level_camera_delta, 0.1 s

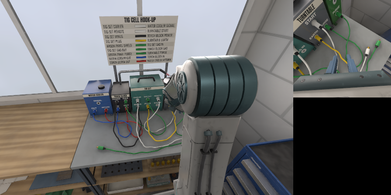R 189 504 548, 32 87 38, 76 0 -65, 26. Base. Head -11 37. Camera 654, 0 60 80, 100 0 0

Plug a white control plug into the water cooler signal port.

R567502479500527500500 B500500500
